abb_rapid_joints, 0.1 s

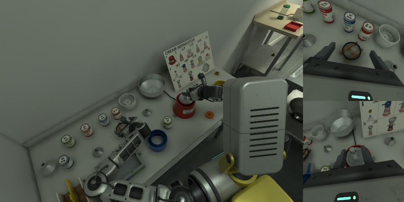R joints 67 39 -51 126 -138 95 56, 496 -126 179, 76 13 -63, 17 -99 -1, 45. L joints 88 57 -96 120 -148 85 93, 524 283 86, 73 33 -60, 42 -91 0, 106. Torso joints 296. Base. Camera 22 306 873, 58 -24 -78, -45 -89 -6
T_ROB_R: MoveAbsJ [67.2,38.9,-50.6,126.0,-138.1,95.4,55.7], vmax, fine, tool0;
T_ROB_R: g_MoveTo 44.6;
T_ROB_L: MoveAbsJ [88.3,57.1,-95.8,120.5,-147.7,85.2,93.4], vmax, fine, tool0;
T_ROB_L: g_MoveTo 106.0;
Set_torso [295.8];
Set_base [0.0,0.0,0.0];

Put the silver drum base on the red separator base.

T_ROB_R: MoveAbsJ [67.2,38.9,-50.6,126.0,-138.1,95.5,55.7], vmax, fine, tool0;
T_ROB_R: g_MoveTo 49.9;
